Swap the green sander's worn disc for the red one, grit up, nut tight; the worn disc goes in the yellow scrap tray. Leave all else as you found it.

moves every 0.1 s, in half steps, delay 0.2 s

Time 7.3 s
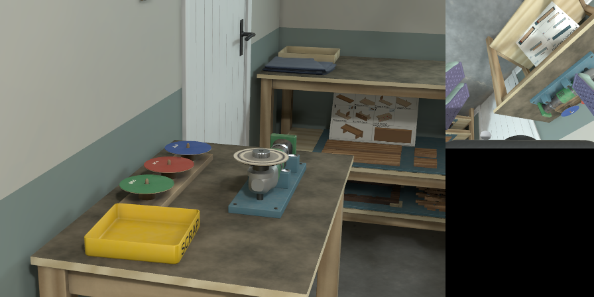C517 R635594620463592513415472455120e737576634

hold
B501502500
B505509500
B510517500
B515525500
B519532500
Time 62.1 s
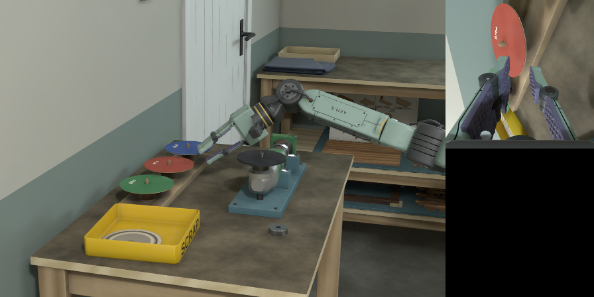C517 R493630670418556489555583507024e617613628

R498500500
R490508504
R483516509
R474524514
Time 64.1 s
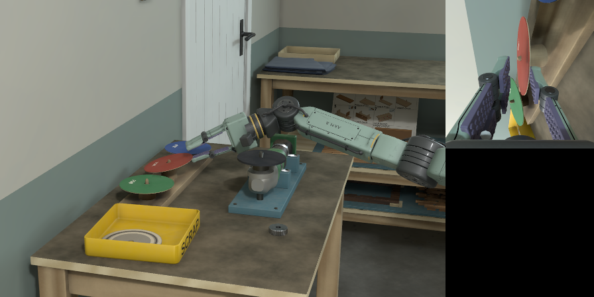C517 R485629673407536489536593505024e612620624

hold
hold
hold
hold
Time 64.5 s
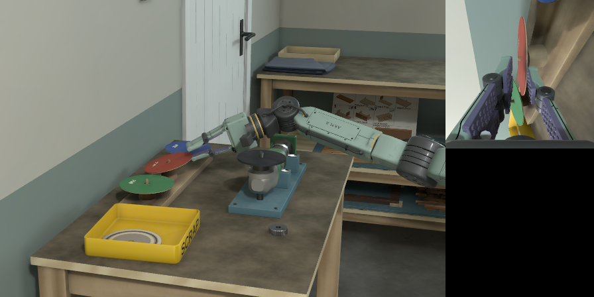C517 R485629673407536489536593505014e612620624

hold
hold
hold
R500492500
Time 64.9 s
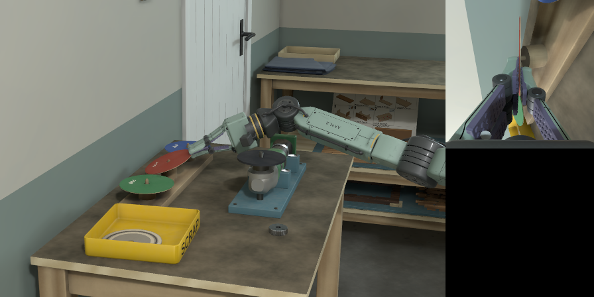C517 R485629673407536489536593505001e612620624

R500484500
R502470500
R508460497500500502500
R526448484499500506500
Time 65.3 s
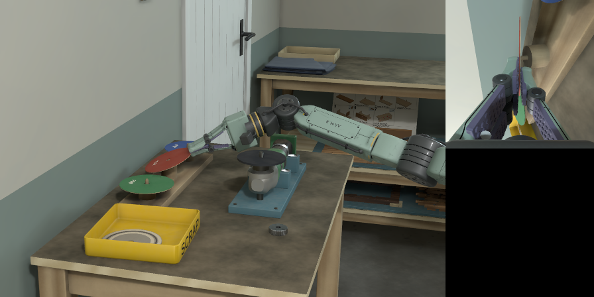C517 R485627673407536489536593504001e612618625

R548442468498500511500
R568444455498500514500
R577454447499500516500
R584466442497500517500
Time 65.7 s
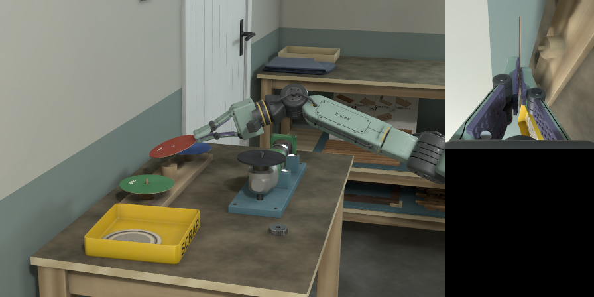C517 R490618669406533490532595504001e621620628

R584480440497498517500
R586490440499498516500
R588496439499500516500
R586500442498500514500
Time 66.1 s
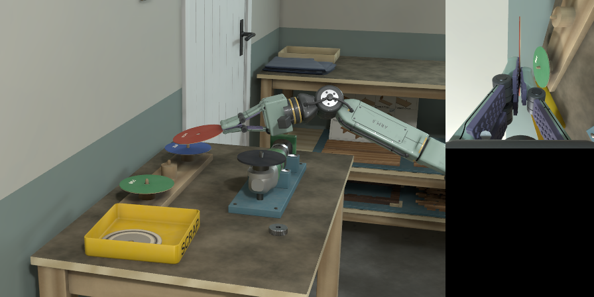C517 R509610656402520491519598502001e650633631

R586502442498498514500
R588504439498498514500
R582504442497500517500
R565516453498500512500
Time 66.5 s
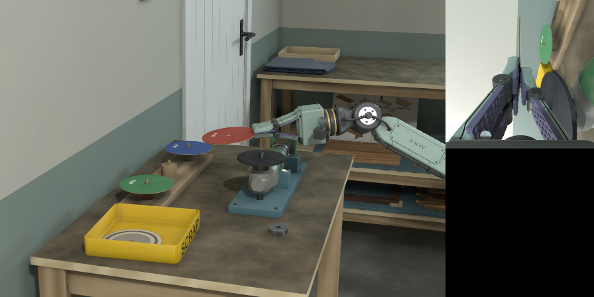C517 R528610643401509492509600502001e669646625

R547530466499498508500
R525534482
R507528493
R498518500500500500500
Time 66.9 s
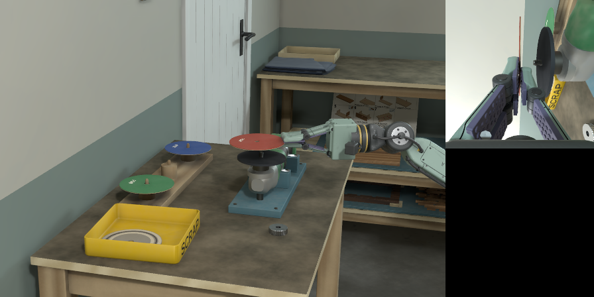C517 R541614634400500492500600500001e678657615

hold
hold
hold
hold
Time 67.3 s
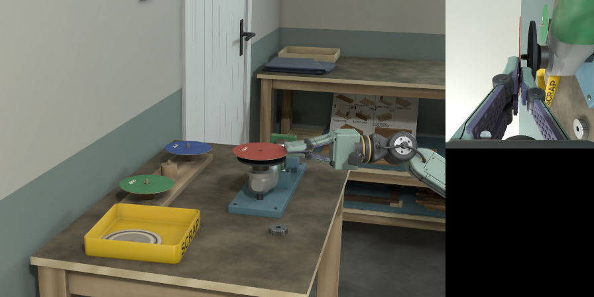C517 R541617634400500492500600500001e678659614

R502500502
R505502503
R505508503
R502512502
R500512502
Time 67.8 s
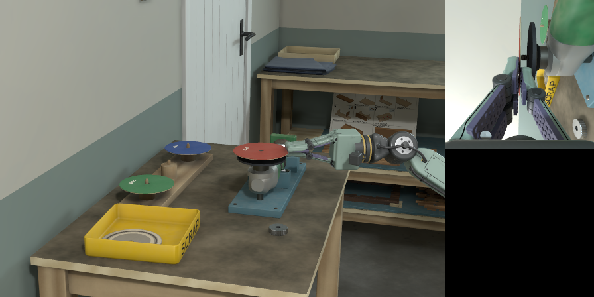C517 R541617635400500492500600500001e678660613

R500512500
R500512500
R500512500
R500508500
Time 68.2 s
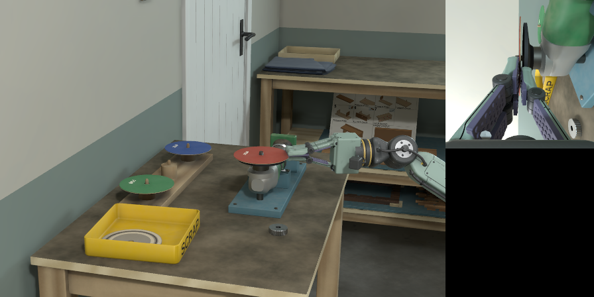C517 R541620635400500492500600500001e678661612

hold
hold
R500500500500500500500
hold
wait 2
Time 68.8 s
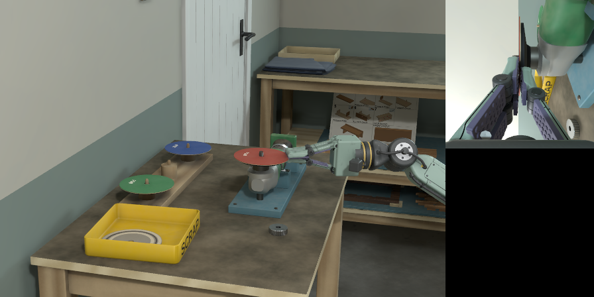C517 R542621635400499492499600500001e678662611

R500500500500500500540
R500502500500500498540
R500504500500500498540
R500502500500500500540
R500500500500500500538
hold
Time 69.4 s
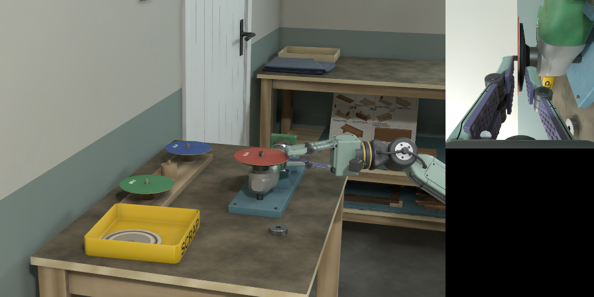C517 R542621635400500492500600500018e678662612

hold
hold
hold
hold
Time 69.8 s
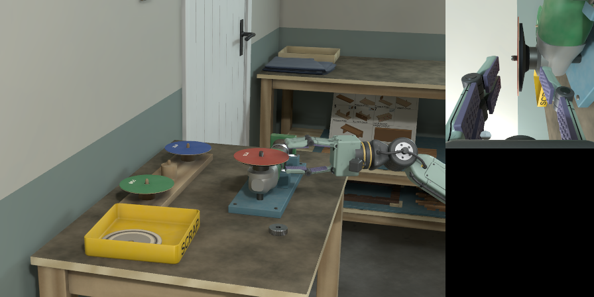C517 R542621635400500492500600500056e678662612

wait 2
R506500499
R518500501
R528500498499500496500
R534500486502500486500
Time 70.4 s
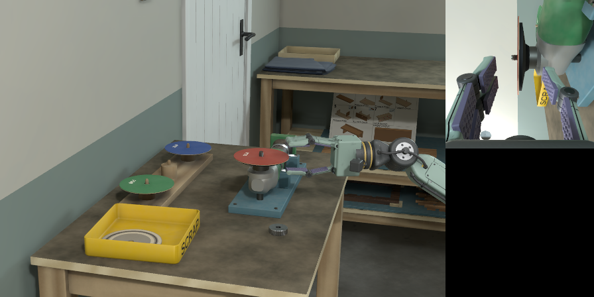C517 R543621635400500492500600500056e679662611

R534500472502498475500
R522502462503498467500
R509502456502500463500
R503502455504500461500
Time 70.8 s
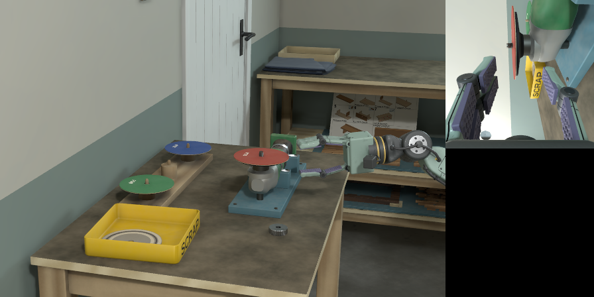C517 R550621630402516491516599501056e687653614

R503502457504500463500
R501502457504500463500
R500504460502500461500
R496506460502500461500
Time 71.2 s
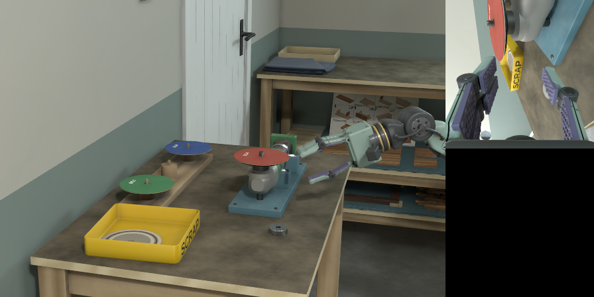C517 R550622621409540493540592503056e688638621

R492508463502500463500
R488510465502500463500
R487512468504498463500
R483514468504498461500
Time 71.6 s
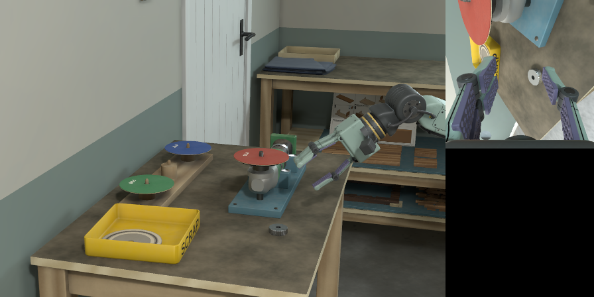C517 R549623612425566494566575505056e678614631

R479516471502500461500
R476516474502500463500
R472518474504500463500
R472520476504500463500
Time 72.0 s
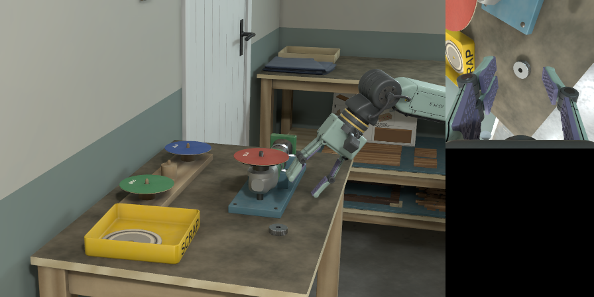C517 R545627606447584495584554507056e661597634

R470520476504500461500
R470520478504500463500
R468520477504500463500
R468520477504500463500
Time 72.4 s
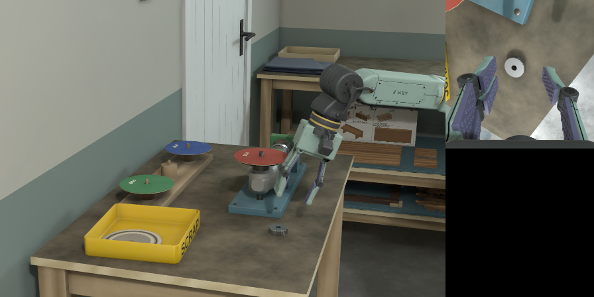C517 R539630602469595497595531508056e645589633

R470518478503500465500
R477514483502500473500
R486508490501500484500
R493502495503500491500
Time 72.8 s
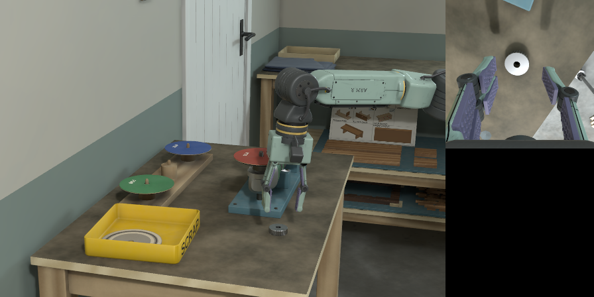C517 R532635597497600499600504508056e620583625

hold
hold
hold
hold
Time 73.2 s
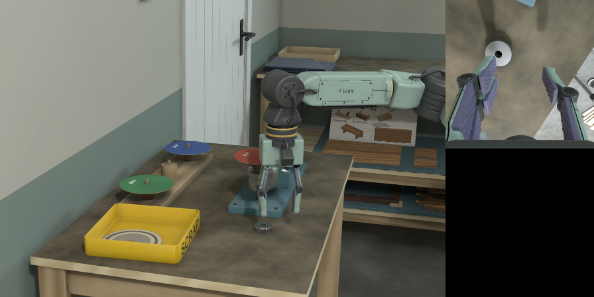C517 R531635596501600500600499508056e617582624

R481508507
R463516512
R461528512
R471534511500500502500
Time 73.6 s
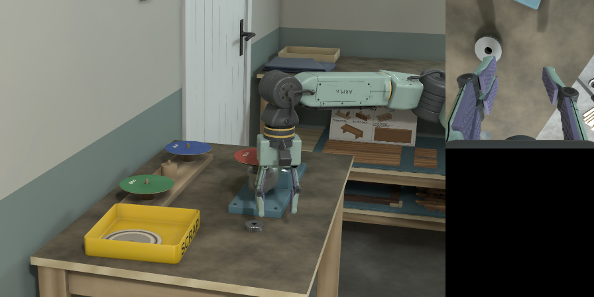C517 R528637597501600500600500508056e614583623

R487534506
R496530501
R500524498
R500520500
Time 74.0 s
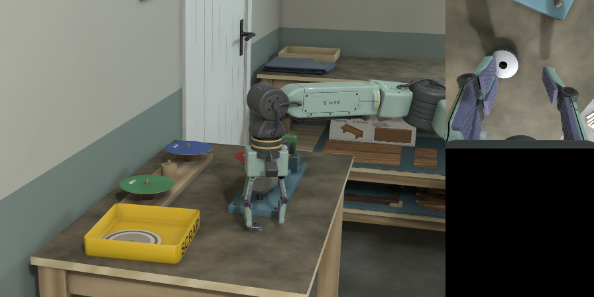C517 R524644599500600500600500508056e611587622

hold
hold
hold
hold
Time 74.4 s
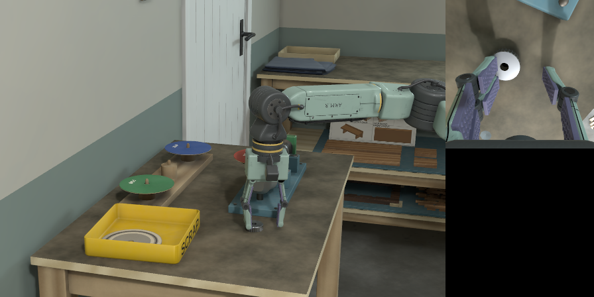C517 R523644599497600500600503508056e612587623

R502494502
R498476502
R481480507499500496500
R469496509499500496500
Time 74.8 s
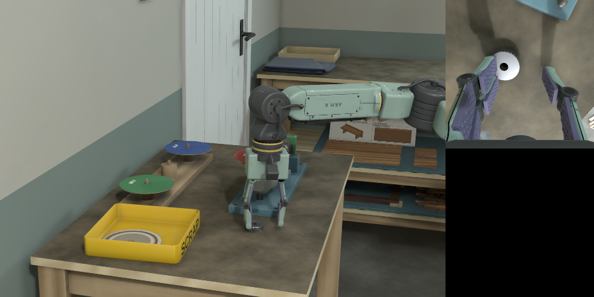C517 R523642599499600500600501508056e611586622

R475520508499500496500
R490530504
R500526502
R500518500
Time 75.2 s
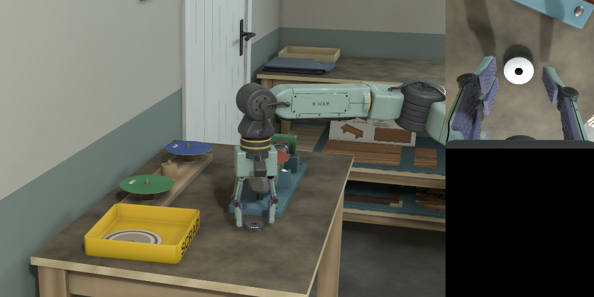C517 R519645601501600500600499508056e606588620

R500510500
hold
R500506500
hold
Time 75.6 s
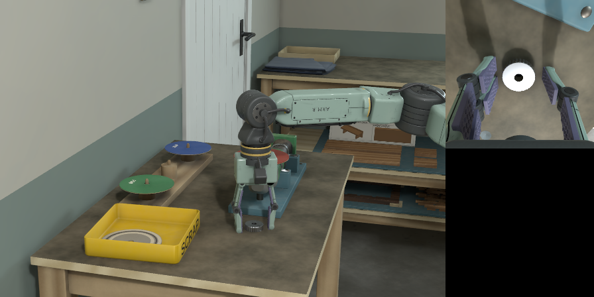C517 R519646600500600500600500508056e607589620

R500506500500500498473
hold
hold
R504506499500500498500
hold
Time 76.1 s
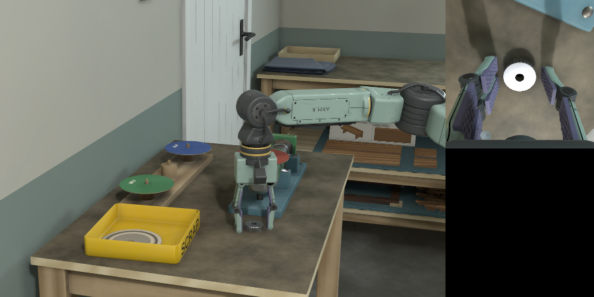C517 R518646600500600500600500508048e606589620

hold
hold
hold
R502504502
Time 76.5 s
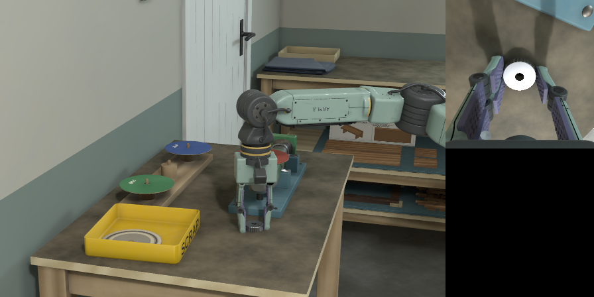C517 R519646600500600500600500508038e607589620

R502492502500498498500
R502472502500494498500
R500444500500482500500
R500426498500468500500
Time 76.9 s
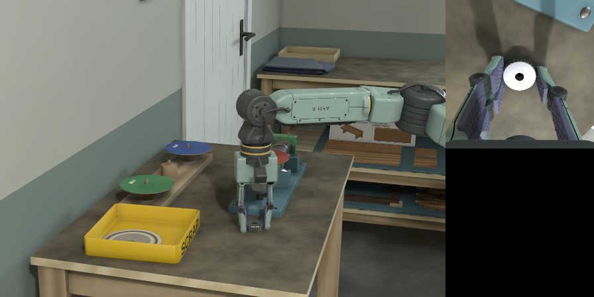C517 R519644601501600500599499510038e607588620

R500420498500462500500
R500420500500462500500
R501424504500462500500
R501430508502462500500
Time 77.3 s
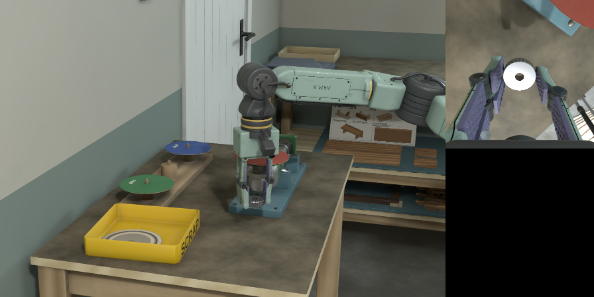C517 R519628600501600500594500535038e606581618

R503436516502462500500
R504448524500462500500
R504458538500462500500
R506470548500462500500
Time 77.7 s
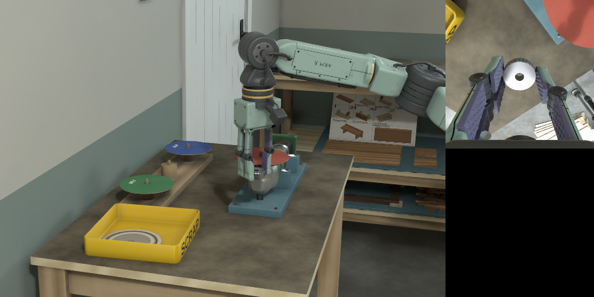C517 R519614604500600500580500560038e606576615

R507480558500462500500
R509488567502462500500
R510494575502462500500
R510500575500462500500
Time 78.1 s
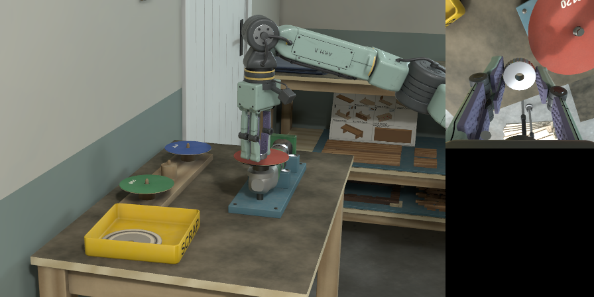C517 R521609616500600500560500580038e607576616

R509508571500464500500
R508514564502470500500
R504518540502482500500
R502518512
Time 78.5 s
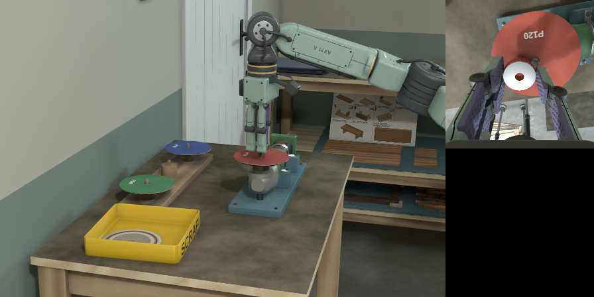C517 R523611631500600500537500593038e607578617

R500512500
hold
hold
R500506500
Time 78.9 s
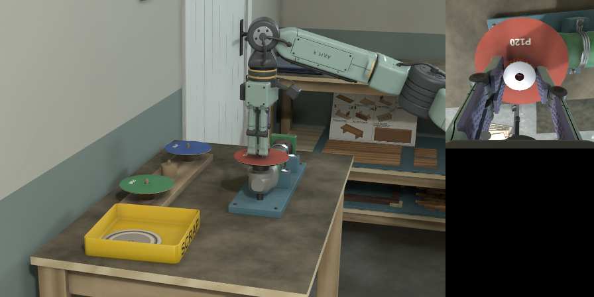C517 R523613633501600500535499594038e608579618

R498510500500498502500
R498514500
R498518500498500500500
R498520500
hold
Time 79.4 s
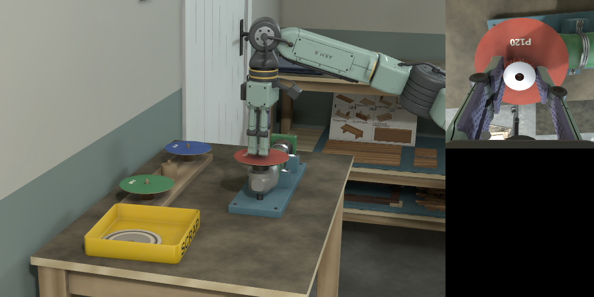C517 R523613633499600501534499594038e608579618

hold
R498516500
R498512500
R496512501
hold
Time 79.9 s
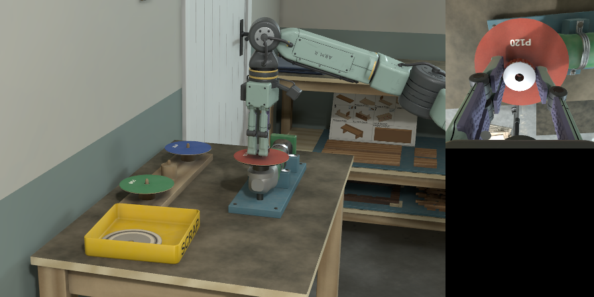C517 R523613633499600501534500594038e608579618

R496516501
R498518500
hold
hold
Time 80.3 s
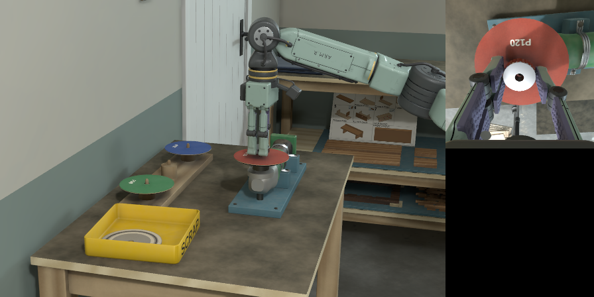C517 R523613633500600500534500594038e608579618

R496516501
R494512501
hold
R496512499
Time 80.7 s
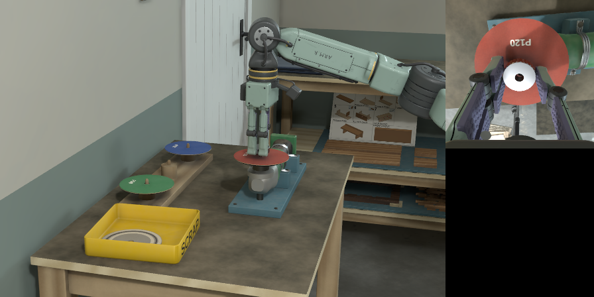C517 R523613633500600500534500594038e608579618

hold
R498512498
hold
R500512498
hold
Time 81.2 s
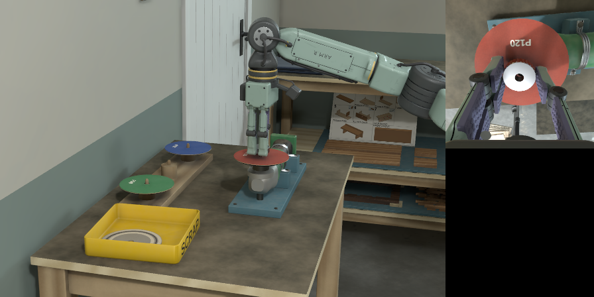C517 R523613633500600501534500594038e608579618

R500512500
hold
R500512502
hold
R498512502
hold
R496512503
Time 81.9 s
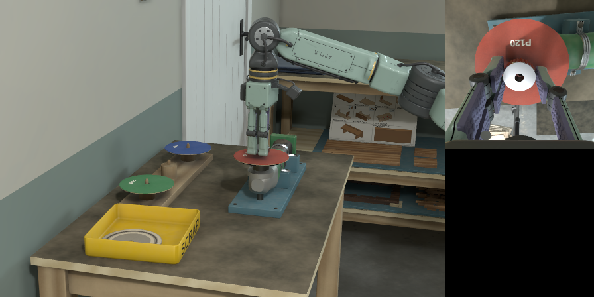C517 R523613633499600500534500594038e608579618

hold
R496512501
R496514501
R498514500
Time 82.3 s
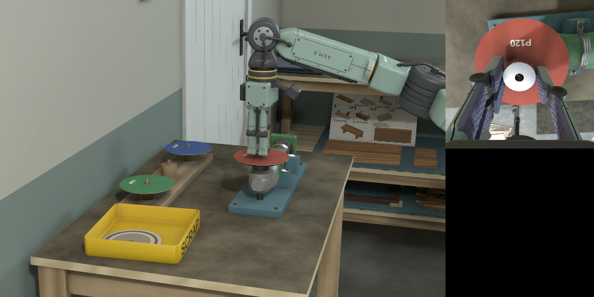C517 R523613633500600500534500594038e608579618

R498516500
R498518500
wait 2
R496514501
R494512501
hold
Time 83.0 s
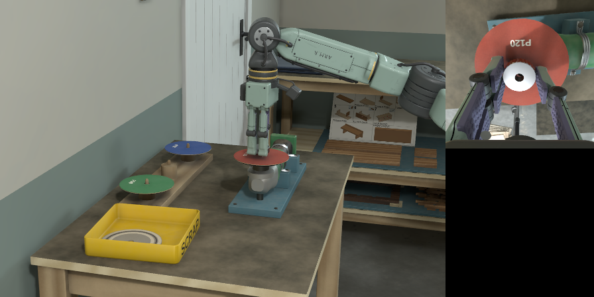C517 R523613633500600500534500594038e608579618

R496512499
hold
R497512496
R499512496
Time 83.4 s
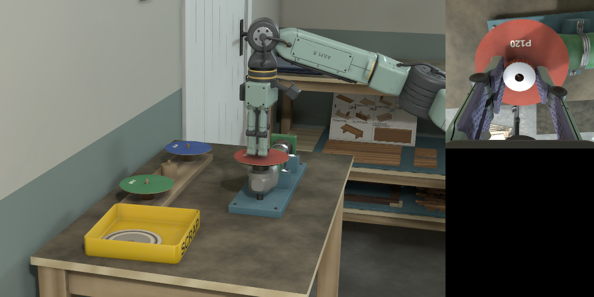C517 R523613633500600500534500594038e607579618

R501512496
R502512498
R502512500
R502512502
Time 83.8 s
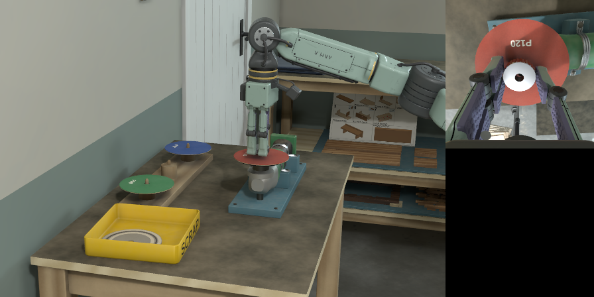C517 R523613632499600501534500594038e608579618

R503512504
R501512504
hold
R499512504
R497512505
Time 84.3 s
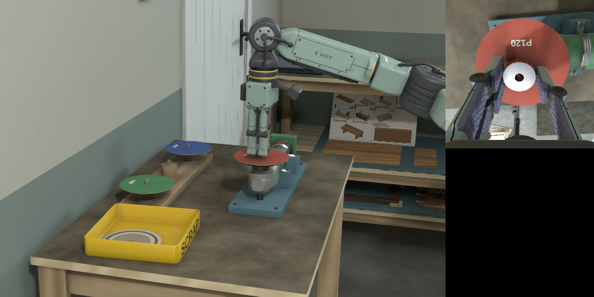C517 R523613632499600500534500594038e608579618

hold
R496512503
R498514500
hold
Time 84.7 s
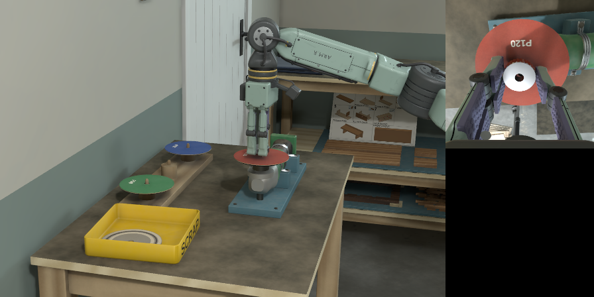C517 R523613633500600500534500594038e608579618

R500516500
R500518502
hold
hold
